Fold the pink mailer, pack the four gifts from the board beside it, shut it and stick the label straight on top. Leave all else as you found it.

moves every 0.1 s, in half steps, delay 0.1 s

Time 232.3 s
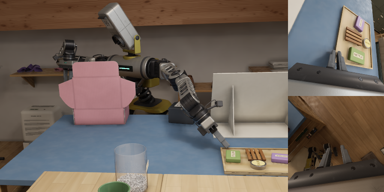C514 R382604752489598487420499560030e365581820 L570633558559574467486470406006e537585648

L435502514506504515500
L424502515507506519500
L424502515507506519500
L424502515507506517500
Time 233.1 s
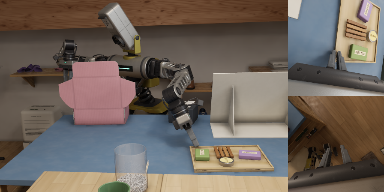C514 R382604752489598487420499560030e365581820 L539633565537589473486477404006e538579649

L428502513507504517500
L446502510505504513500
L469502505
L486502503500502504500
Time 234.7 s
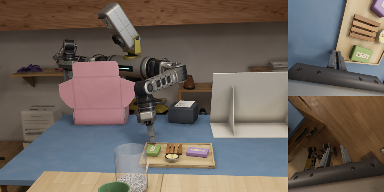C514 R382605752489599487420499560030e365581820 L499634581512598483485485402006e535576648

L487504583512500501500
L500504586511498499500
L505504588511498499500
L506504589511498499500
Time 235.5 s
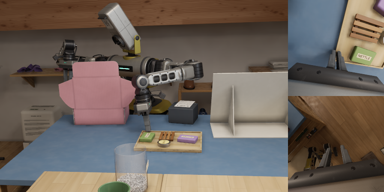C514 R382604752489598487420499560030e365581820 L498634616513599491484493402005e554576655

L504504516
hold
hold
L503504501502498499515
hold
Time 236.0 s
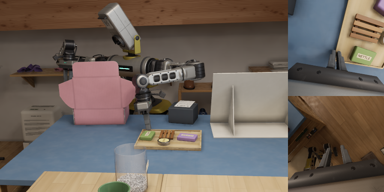C514 R382604752489598487420499560030e365581820 L498634618513599492484494401005e555576655

hold
hold
L502496499
L502474499
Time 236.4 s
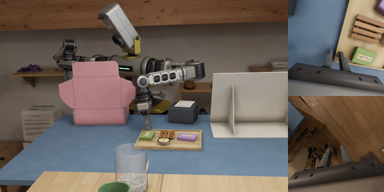C514 R382604752489598487420499560030e365581820 L498634618513599493485495401020e555577655

L503450496
L516428487502506499500
L534422473503512496515
L556446455503512496500e512482510
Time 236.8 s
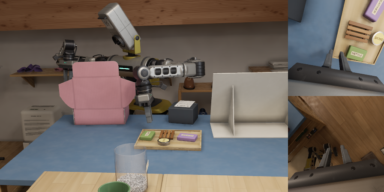C514 R382604752489598487420499560030e365581820 L502620615514599493480496402034e556573656

L571478441503512496521
L580498433503512496500
L583504434501512497520
L581506435501512497500
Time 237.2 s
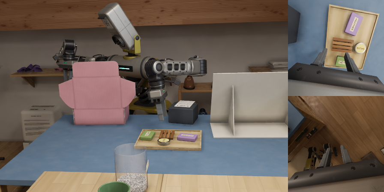C514 R382604752489598487420499560030e365581820 L518617602515599494471498404076e558573658

L580508433501512497504
L582508432501512497500
L576506438501512497500
L548504462501508497500
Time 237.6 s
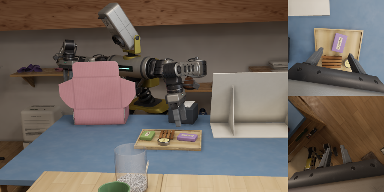C514 R382604752489598487420499560030e365581820 L535619588515599494463500407080e556574656

hold
hold
hold
L495538498500500500493
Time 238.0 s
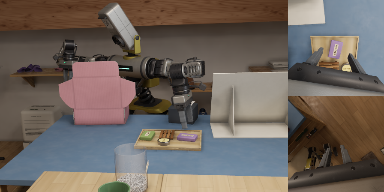C514 R382604752489598487420499560030e365581820 L537619586516598494462500408080e555574656

L490574498
L493574499
L498548501
L500524500
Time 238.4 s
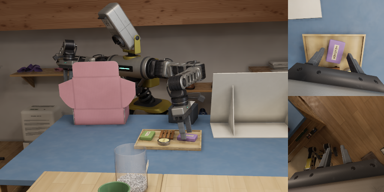C514 R382604752489598487420499560030e365581820 L536633586516598494462501408073e556578655

L500508500
hold
L500498500500500500463
hold
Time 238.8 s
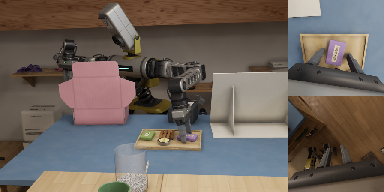C514 R382604752489598487420499560030e365581820 L536634586516599494462500408071e556579655

hold
hold
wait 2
L505442502
L509386509e505462509
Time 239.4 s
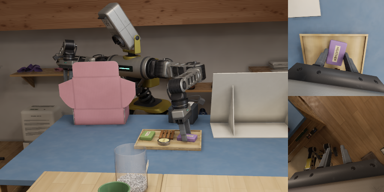C514 R382604752489598487420499560030e365581820 L536633586516598494462501408049e556577656

L501372536498494501500e520462517
L486396568499490498500e533474524
L471436601501488497500
L461468620502488499500
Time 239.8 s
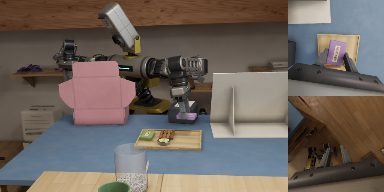C514 R382605752489599487420499560030e365581820 L535608596517598493466499406049e563572661

L462486617503490501500
L466492603503492501500
L467492596503492501500e525498523
L465492597503492501500e525482526
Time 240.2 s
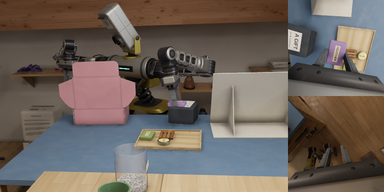C514 R382604752489598487420499560030e365581820 L527605620517598495472499404049e571575666

L466494599501492502500e518480522
L463494607503490501500e514482518
L457492622503488501500e506482511
L443492624502488499500e490470498
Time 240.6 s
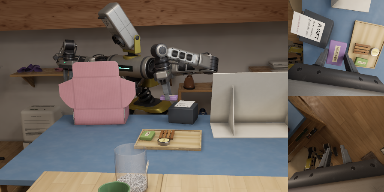C514 R382604752489599487420499560030e365581820 L520603642517598496479499402049e574571670

L428494617502488499500e467450484
L405496599503488501500e440420475
L384500576503488501500e408398471
L371506556503490501500e381398474
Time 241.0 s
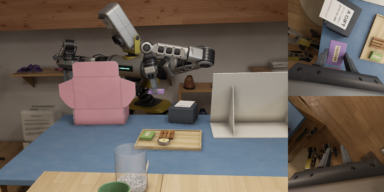C514 R382604752489598487420499560030e365581820 L503602665518598497487499401049e561554666

L364512542503492501500e365414478
L361516532e356436483
L360520526e355456490
L370538523
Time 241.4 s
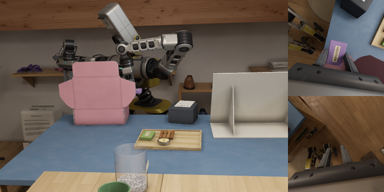C514 R382604752489598487420499560030e365581820 L474604673519598498492500400049e530539662

L384568520
L415598515
L456624507e429540481
L486614503
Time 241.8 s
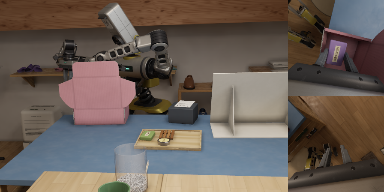C514 R382605752489598487420499560030e365581820 L453620676519598499492500400049e508544660

L496578502
L498540501
hold
L501504502
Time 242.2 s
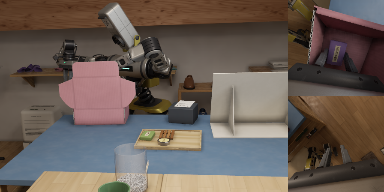C514 R382605752489598487420499560030e365581820 L452635676518598499492500400049e504549658

hold
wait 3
L501500502
hold
hold
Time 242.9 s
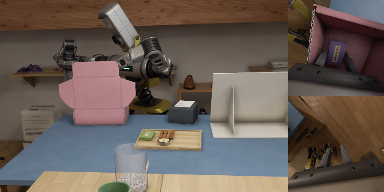C514 R382604752489598487420499560030e365581820 L452635677518598499492500400049e504549658

hold
L500502500500500500510
L500502500500500500508
hold
hold
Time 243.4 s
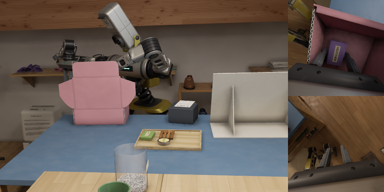C514 R382604752489598487420499560030e365581820 L452635677518598499492500400057e504549658

L500468500
L500414500
L514380497
L543380491e575454522
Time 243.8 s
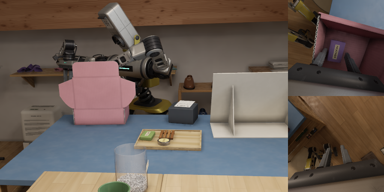C514 R382604752489598487420499560030e365581820 L452623677518598499492500400057e510543660

L575408483500506500500
L605446477497518499500
L625474471496534497500
L629486466495548496500
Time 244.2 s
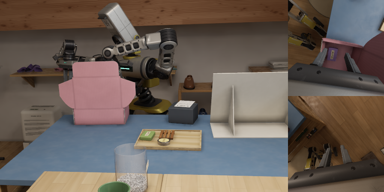C514 R382604752489598487420499560030e365581820 L470606673517598496483499401057e535542662

L627492458495556494500e633558512
L622496448495560494500e628576521
L614498438495560494505e618596527
L606500427495558494500e602610530
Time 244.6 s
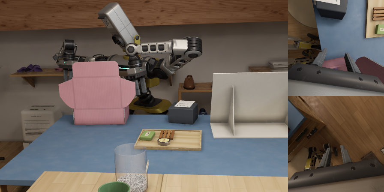C514 R382605752489598487420499560030e365581820 L497604663515598485444496417057e563559665

L586502414494558492506e573600527
L560506403494560492500e545576522
L528510393495560494504e520538512
L495512383493558495500
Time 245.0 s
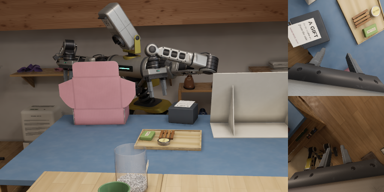C514 R382604752489598487420499560030e365581820 L513605644510597476414496449071e575575670

L474512376493558495505
L463514373493560495500
L460514372493560495504
L460516372491560496500
